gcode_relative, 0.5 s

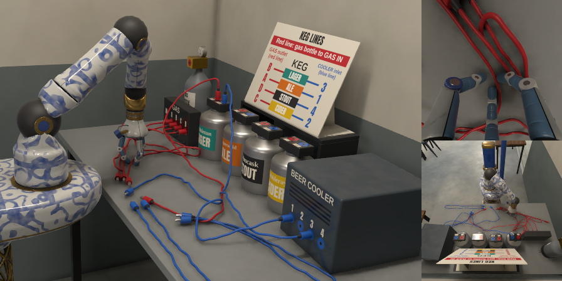R 414 242 775, -2 -3 -100, -5 100 -3, 22, tips 0 -19 147, 16 10 147, -16 10 146. Base. Camera -202 -1406 1478, 46 83 -33, 88 -46 6

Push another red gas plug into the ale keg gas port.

G91 G1 X-10.1 Y-53.5 Z3.7 A0.1 B-0.2 C3.5 S22.9
M100 (index) 1.3 -0.3 -0.3
M100 (middle) -1.0 -0.6 0.5
